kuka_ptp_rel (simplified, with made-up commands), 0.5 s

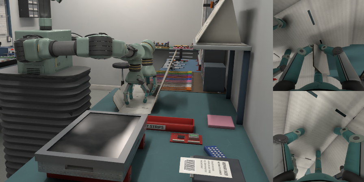R joints 96 14 -102 93 -114 95 48, 490 -14 16, 0 0 -100, -100 -1 0, 92, tips 0 -51 146, 47 27 145, -50 28 146. L joints 77 26 -72 92 -144 119 126, 546 99 28, 10 -8 -99, -21 97 -10, 0, tips 0 8 146, 4 -6 146, -6 -5 146. Torso joints 266. Base. Camera 755 -1368 404, -18 95 -24, 98 19 1

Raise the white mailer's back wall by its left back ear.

R: PTP_REL {A1 -0.14, A2 -0.15, A3 -0.06, A4 -0.79, A5 0.22, A6 -0.02, A7 -0.65}
R: GRIP(91.2)
R: SET_thumb({thumb_x 0.0, thumb_y -11.8, thumb_z 0.7})
R: SET_index({index_x 12.3, index_y 6.8, index_z 1.4})
R: SET_middle({middle_x -10.6, middle_y 5.0, middle_z -0.2})
L: PTP_REL {A1 -2.16, A2 -0.26, A3 -0.56, A4 -1.31, A5 -0.10, A6 -2.32, A7 0.57}
SET_base({forward -0.2, left -0.1, turn_left 0.04})
